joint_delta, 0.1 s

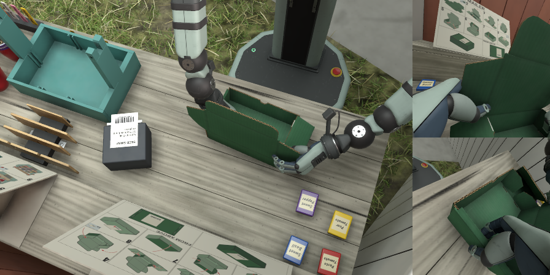R joints 118 -3 10 90 -9 -26 -75, 492 -97 23, -3 -36 -93, 5 93 -36, 5, tips 15 28 103, 18 46 102, 5 47 102, -8 36 48. L joints 88 46 50 90 -24 -7 -21, 571 97 94, -1 -91 -41, -100 4 -4, 0, tips 13 -38 103, 20 -48 103, 6 -48 104, -8 -37 47. Torso joints 675. Base. Camera 920 150 1111, -30 -22 -93, -36 93 -10

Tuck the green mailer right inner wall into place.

R503507502514494526497495t501522491i499493497m499495498r500500500 L496496499498502500501500t501487494i498510496m499508497r500500500 B500500500
